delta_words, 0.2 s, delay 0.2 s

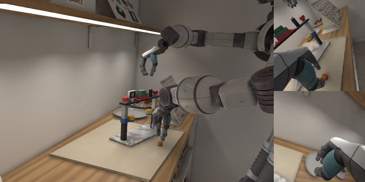R 79 186 1539, 0 100 0, -80 0 60, 21, tips 21 37 153, 34 79 154, 9 79 155. L 137 443 1194, -1 100 -1, 35 0 -94, 19, tips 21 -31 153, 23 -85 155, 8 -55 93. Base. Camera 1327, 1 19 98, 100 -5 0

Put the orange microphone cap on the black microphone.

R right 0 open 1t500500500i500501500m500500500 L right 1 down 28 away 1 tipaway 0 close 5t500496500i500505500m500500500 B500500500
